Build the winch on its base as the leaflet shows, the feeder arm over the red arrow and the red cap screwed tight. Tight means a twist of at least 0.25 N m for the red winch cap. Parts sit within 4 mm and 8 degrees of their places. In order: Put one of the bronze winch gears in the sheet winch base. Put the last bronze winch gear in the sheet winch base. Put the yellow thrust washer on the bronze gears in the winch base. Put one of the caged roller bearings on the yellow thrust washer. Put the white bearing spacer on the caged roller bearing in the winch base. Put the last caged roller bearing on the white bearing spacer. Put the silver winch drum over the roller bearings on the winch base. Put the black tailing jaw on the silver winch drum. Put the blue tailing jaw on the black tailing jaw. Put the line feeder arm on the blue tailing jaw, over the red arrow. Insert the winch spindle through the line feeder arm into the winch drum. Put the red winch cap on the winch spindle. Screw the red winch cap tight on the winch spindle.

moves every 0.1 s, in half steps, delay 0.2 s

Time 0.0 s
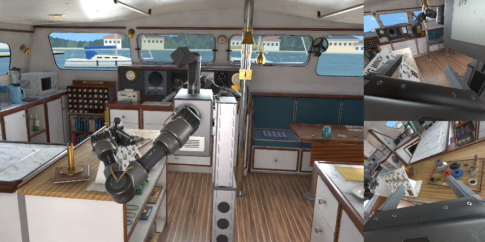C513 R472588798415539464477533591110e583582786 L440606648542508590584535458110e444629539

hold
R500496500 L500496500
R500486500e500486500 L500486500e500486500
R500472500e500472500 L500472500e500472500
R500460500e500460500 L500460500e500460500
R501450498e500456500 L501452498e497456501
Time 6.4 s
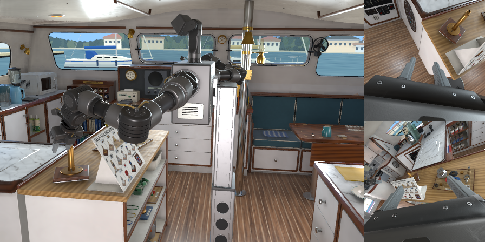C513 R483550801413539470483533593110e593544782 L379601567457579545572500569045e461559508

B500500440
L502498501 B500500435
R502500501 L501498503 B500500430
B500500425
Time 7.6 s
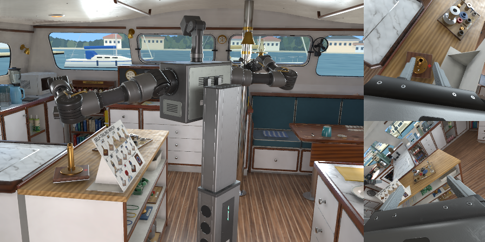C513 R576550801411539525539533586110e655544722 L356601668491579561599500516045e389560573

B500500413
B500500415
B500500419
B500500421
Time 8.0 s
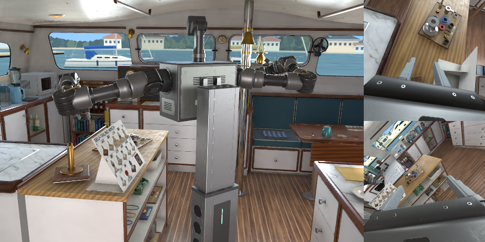C513 R612550783421539547560533573110e668544687 L366601711506579561599500490045e373560611

B500500425
B500500430
B500500436
B500500441
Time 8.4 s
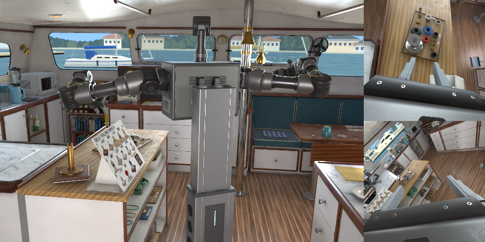C513 R639550761434539564575533558110e672544655 L383601746520579558595500468045e368560647

R499498502 L498500499 B500500448
B500500453
B500500460
L498500499 B500500467
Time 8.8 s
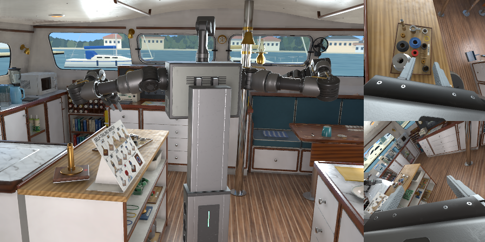C513 R656550740446539574584533544110e670544630 L401601770530579554588500452045e369560675

B500500475
R497500501 B500500482
R496500502 L498500496 B500500490
hold
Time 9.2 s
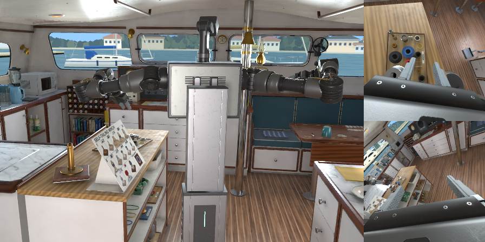C513 R664550727453539579587533535110e667544616 L413601782535579551582500443045e372559690

L498500499
hold
hold
L500470500
L500438500e495464509
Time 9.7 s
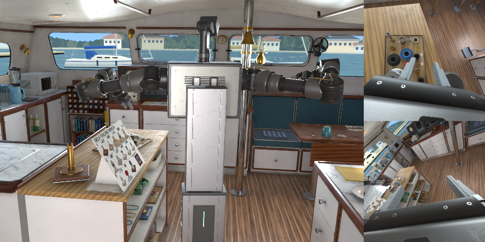C513 R665550725455539580588533534110e666544614 L415601783536579550581500442045e372559692

L500410500e494442515
L501398498e495436516
L501388498e500440521
L498404496e499444518
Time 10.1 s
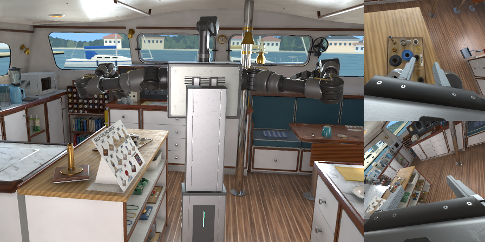C513 R665550725455539580588533534110e666544614 L415591783536579550582500442045e372553694

L496476495e494466490
L494562494e491500467
L494608494e491518464
L493616496e494524466
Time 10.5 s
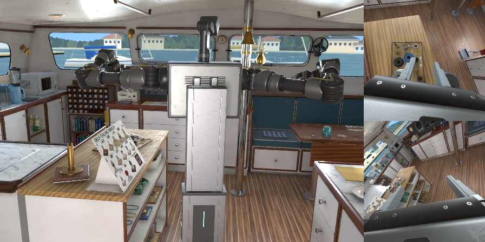C513 R665550725455539580588533534110e666544614 L415574783536579550582500442045e371542695

L497616498e497528477
L498614496
L500612496502498501500
L499614495
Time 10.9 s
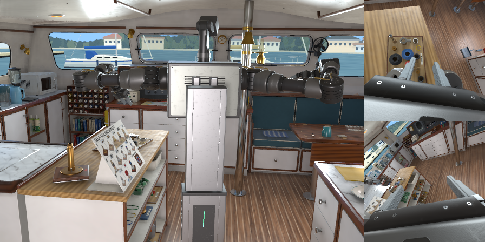C513 R664550725455539580588533534110e666544614 L414597782536579550581500442045e370547690

L499616495
L496616495
L496616495
L496612495
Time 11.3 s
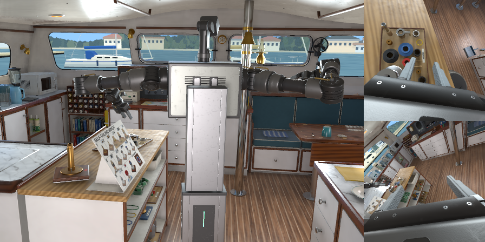C513 R665550725455539580588533534110e666544614 L414619781535579550582500442045e370553688

L493606489
L490596485
L489574482
L489548487
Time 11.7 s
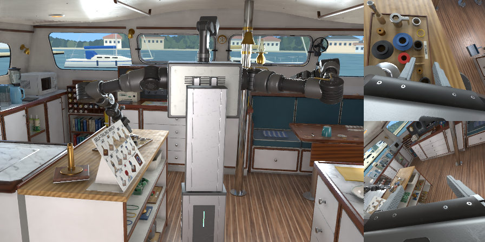C513 R665550725455539580588533534110e666544614 L413642780536579550582500442045e373562690

L493530492
L499520497
L502516501
L502514501
